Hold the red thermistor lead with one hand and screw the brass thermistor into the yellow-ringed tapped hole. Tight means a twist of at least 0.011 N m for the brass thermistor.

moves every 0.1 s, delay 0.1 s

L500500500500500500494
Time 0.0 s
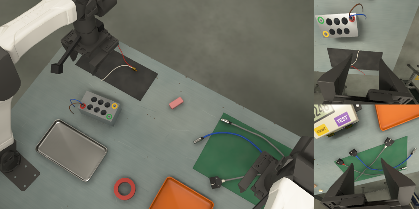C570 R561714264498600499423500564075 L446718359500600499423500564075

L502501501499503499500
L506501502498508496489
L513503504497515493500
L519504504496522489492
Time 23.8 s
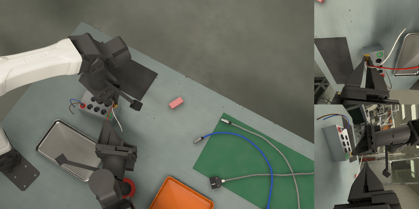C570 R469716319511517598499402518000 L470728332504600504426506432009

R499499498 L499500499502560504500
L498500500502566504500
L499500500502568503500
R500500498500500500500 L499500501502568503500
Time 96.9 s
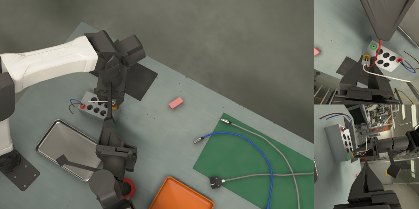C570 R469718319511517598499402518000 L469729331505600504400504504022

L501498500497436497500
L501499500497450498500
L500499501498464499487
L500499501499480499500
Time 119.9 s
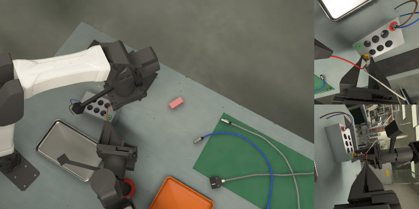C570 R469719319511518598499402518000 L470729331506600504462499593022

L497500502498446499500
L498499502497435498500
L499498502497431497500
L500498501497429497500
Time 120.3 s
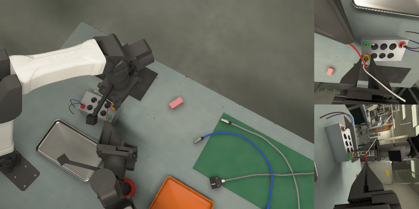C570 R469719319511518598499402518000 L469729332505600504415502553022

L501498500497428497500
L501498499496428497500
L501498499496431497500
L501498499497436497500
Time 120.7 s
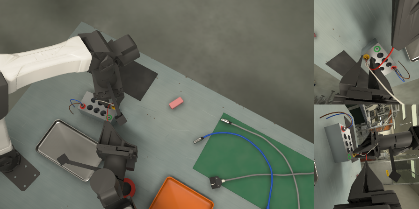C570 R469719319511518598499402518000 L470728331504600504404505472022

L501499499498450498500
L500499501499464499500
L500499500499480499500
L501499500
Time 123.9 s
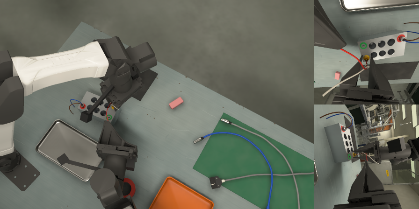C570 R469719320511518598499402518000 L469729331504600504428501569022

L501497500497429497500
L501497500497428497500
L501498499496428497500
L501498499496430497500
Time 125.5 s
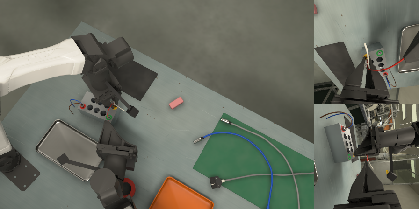C570 R469719320511518598499402518000 L469728331503600504411505454009

L498500501503571503500
L498500500502572503500
L498500500502571503500
R501500502 L499500501503570503500
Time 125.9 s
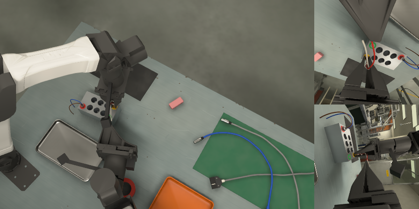C570 R469719320511518598500402518000 L470729331505600504406503535009

L499500501503566503500
L499500501503552502500
L499500501502538502513
L499500501501522502500
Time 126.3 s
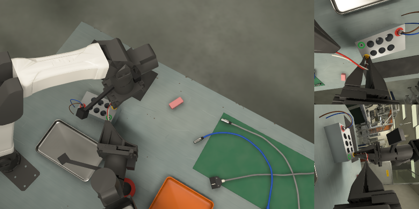C570 R469719320511518598500402518000 L470729331506600504452500588009

hold
hold
L499500500500498500500
L498500501500482500500
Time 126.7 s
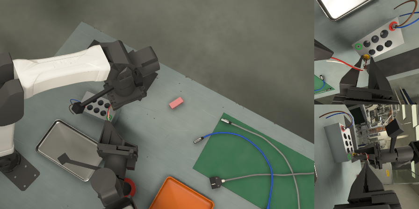C570 R469719320511518598500402518000 L470729331506600504464499593022

L497500500499464500500
L497500501498446499500
L499499502497435498500
L500498501497430497500
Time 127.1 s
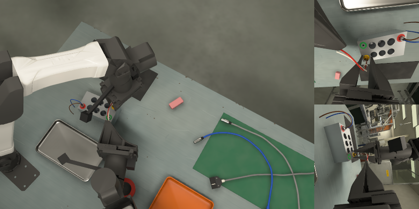C570 R469719320511518598500402518000 L469729331505600504435500576022

L501498501497429497500
L500498500497429497500
L501498500496429497500
L501498499496431497500
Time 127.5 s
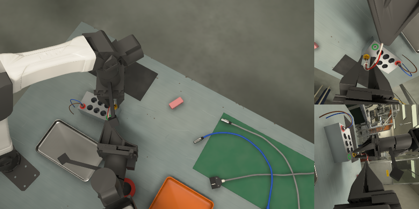C570 R469719320511518598500402518000 L469728331504600504400505493022

L502498498496435497500
L501498499498449498500
L500499501499464499486
L500499501499481499500
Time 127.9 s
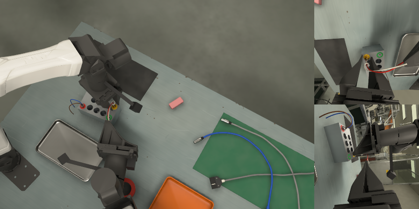C570 R469719320511518598500402518000 L470728331504600503429505429020

L501499500500492499500
hold
L501500500501502499500
L499500501501516500500
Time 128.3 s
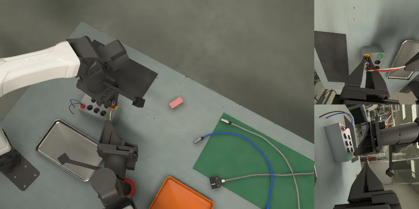C570 R469719320511518598500402518000 L470728331504600503437505422009

L497500502502534502500
L498501500502552503500
L498501499502564503500
L498501500503569503500
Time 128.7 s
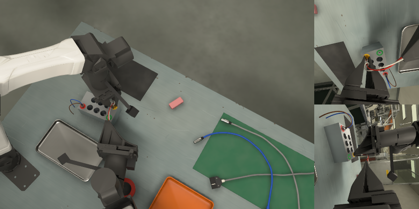C570 R469719320511518598500402518000 L469728331504600504411505454009

R500500502 L498500501503571503500
L498500500503572503500
L498500500503572504500
L498500501503569503500
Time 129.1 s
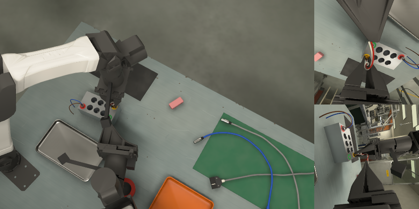C570 R469720320511518598500402518000 L470729331505600504407503536009

L499500501503565503500
L499500501502552503500
L499500501502538503513
L499500501501522502500
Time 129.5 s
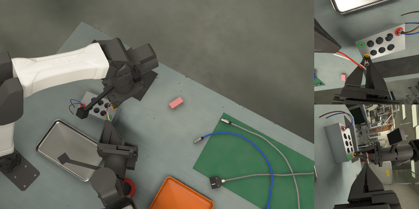C570 R469720320511518598500402518000 L470729331506600504448500585009

L498500501501510501500
hold
hold
hold
L497500500499490501500
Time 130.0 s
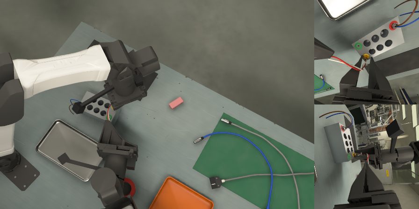C570 R469720320511518598500402518000 L470729332506600504464499593022

L496500500499477500500
L497500500499466499500
L497500501499461499500
L499499501498459499500
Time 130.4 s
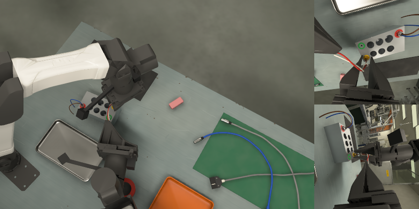C570 R469720320511518598500402518000 L470729331506600504445500584022

L500499501498458498500
L500498501499457498500
L500498501499457498500
L500499500498459498500
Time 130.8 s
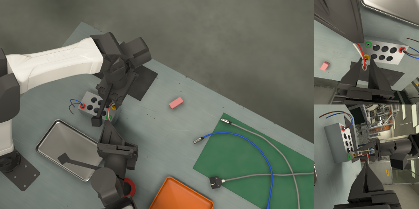C570 R469720320511518598500402518000 L469729332505600504409502542022

L500499500498462498500
L499499500498470499500
L500499501499479499486
L500499501500488499500
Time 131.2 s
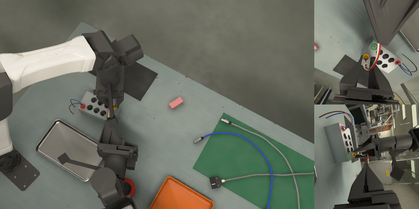C570 R469720320511518598500402518000 L469728332504600504400504502022

hold
hold
L499500500500501500500
L499500498500512501500
L498500498500525502500
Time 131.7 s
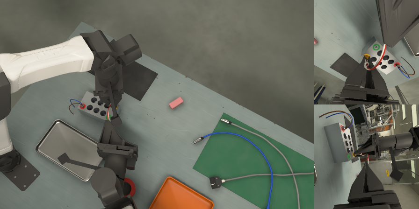C570 R469720320511518598500402518000 L470728332505600505400505496009

L498500499501537503500
L498499499502545503500
L498499499502548502500
L498499499502549502500
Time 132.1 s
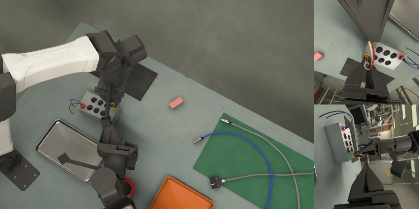C570 R469720320511518598500402518000 L470729331505600504405503532009

L499499499502550502500
L499499500502550502500
L499500500502549502500
L499500500503546502500
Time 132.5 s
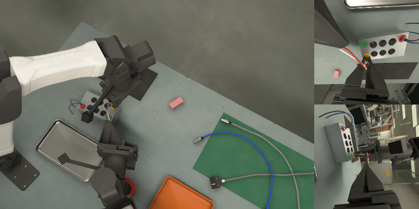C570 R469720320511518598500402518000 L470729331507600504438501578009

L498500500503536503500
L497500500502526503500
L497500500501515502500
hold
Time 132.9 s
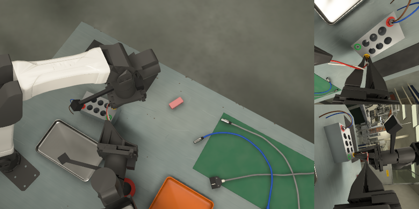C570 R469720320511518598500402518000 L471729331507600504479498598009

hold
L497500500500501502513
hold
hold
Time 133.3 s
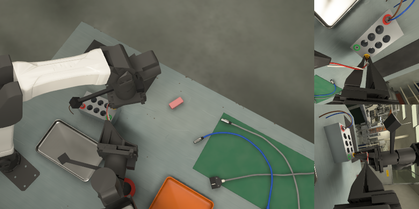C570 R469720320511518598500402518000 L470729331507600503484498599020

L499500501
L499500501501499500500
L498500501500486500500
L497500501499469500500
L497500502498452500500
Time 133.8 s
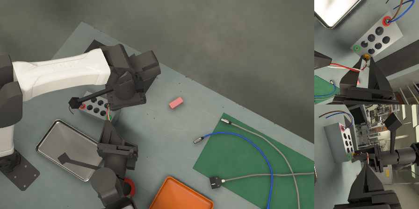C570 R469720320511518598500402518000 L470729331506600504483498598022

L498500502498443499500
L500500502498442498500
L500500501498447498500
L499499501498459498500
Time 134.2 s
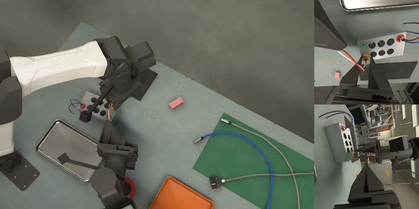C570 R469720320511518598500402518000 L469729331505600504434500575022

L499499501499471499486
L500499501500484499500
hold
hold
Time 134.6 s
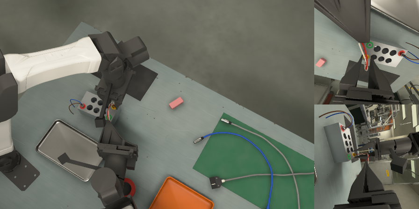C570 R469720320511518598500402518000 L469729331505600504407503537022

L499499501500499500500
hold
hold
hold
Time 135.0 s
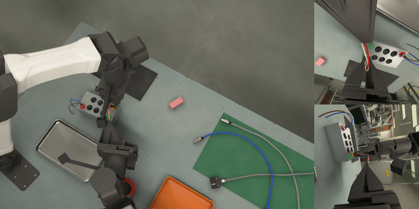C570 R469720320511518598500402518000 L469729331505600504406503535009

hold
L499499500500503500500
L500499499500507501500
L500499500501507501500
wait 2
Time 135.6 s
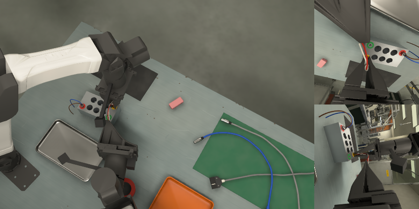C570 R469720320511518598500402518000 L469729331505600504408503540009

L498499500501513501500
L498499500501525502500
L498499501502531502500
L499499501502528501500
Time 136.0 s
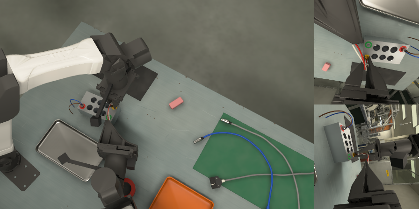C570 R469720320511518598500402518000 L470729331505600504414502551009

L499499501501519501500
hold
hold
hold
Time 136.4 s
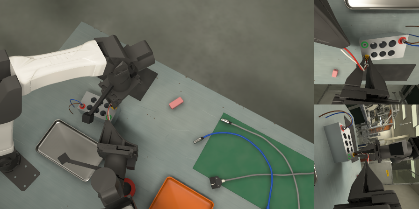C570 R469720320511518598500402518000 L470729331506600504429501571009

L499499501501510501500
L500499501501518501500
L499499501502522501500
L500499501502520501500
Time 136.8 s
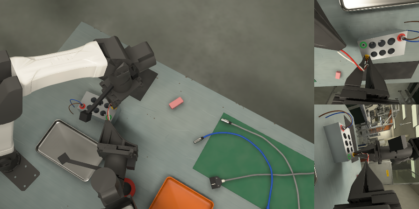C570 R469720320511518598500402518000 L470729331506600504436501577009

L499499501501514501500
hold
hold
L500499501502510501497
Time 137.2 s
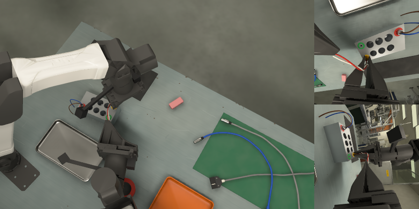C570 R469720320511518598500402518000 L470729331506600503449500586010

L500499501502516501500
L499499501502519501500
L498499501502517501500
L498499502501512501500
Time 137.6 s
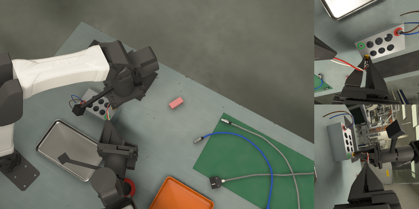C570 R469720320511518598500402518000 L470729331506600504463499593009

hold
L499499501
hold
L499499501501503500521
hold
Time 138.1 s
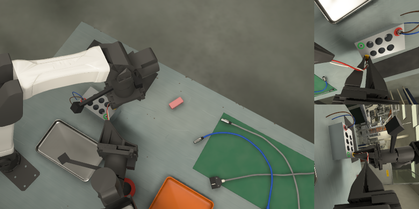C570 R469720320511518598500402518000 L470729331506600503468499595009

hold
hold
L501498501501501500504
L508494504503501497500
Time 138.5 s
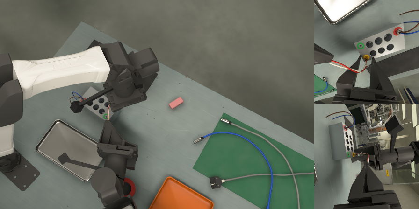C570 R469720320511518598500402518000 L470729331506600503469499595030

L518486506504501493506
L527473509505501489500
L531460510506501487504
L528450511507501487500
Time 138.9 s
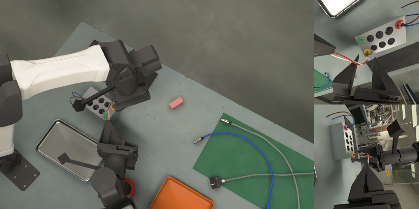C570 R469720320511518598500402518000 L474725332512599506470498595040

L520444509506500488500
L506441509505500490500
R499500501500500500534 L495441507504500492500
L488449506503500493500
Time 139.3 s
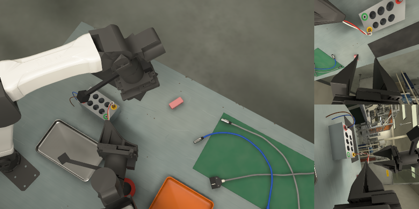C570 R469720320511518598500402518000 L481708336526596513469495595044

R501500501500500500526 L488460506503500495500
R501499496 L491475504
R498497488500500500506
R498493478 L498494500500500499500
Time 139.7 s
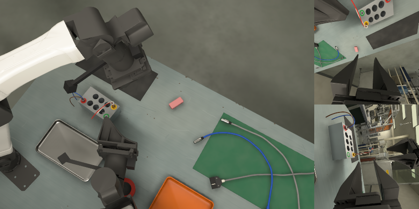C570 R469719320511518598500402518036 L478694338531594516469494595044

R495490470501500500505
R494488465
R495489465500500500503
R497490470
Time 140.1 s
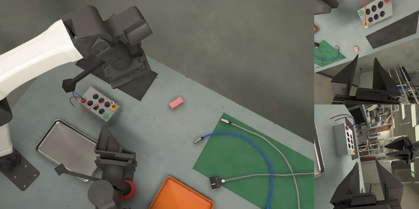C570 R468717313511517598499402517047 L478694338531594516469494595044

R497492476
R499496485
hold
hold
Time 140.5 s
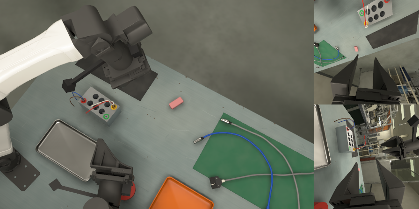C570 R467714303511517598500401517050 L478694338531594516469494595044

hold
hold
hold
hold
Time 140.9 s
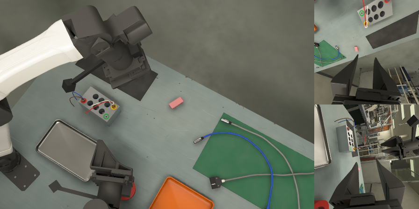C570 R467714302511517598499402517050 L478694338531594516469494595044

hold
hold
hold
hold
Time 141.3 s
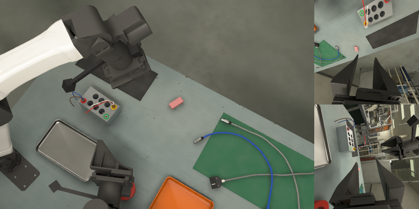C570 R467714302511517598499402517050 L478694338531594516469494595044

done
